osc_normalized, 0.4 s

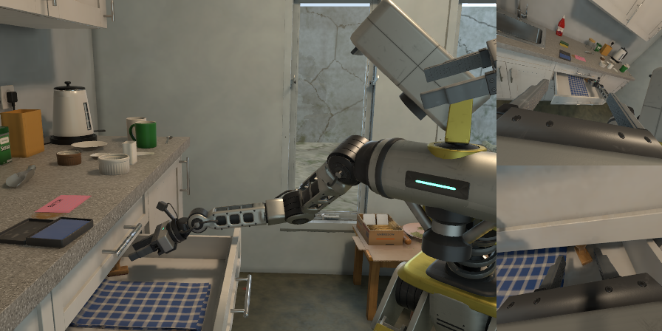R 314 -769 75, 67 -59 -46, -63 -77 7, 54. L 297 66 585, 34 -88 -32, -87 -42 24, 110. Camera 896 352 613, -66 -72 -22, -74 67 1

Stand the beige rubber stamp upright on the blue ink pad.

[0.153, -0.156, -0.071, -0.110, -0.160, -0.049, 0.02, 0.000, 0.000, 0.000, 0.000, 0.000, 0.000, -1.00]
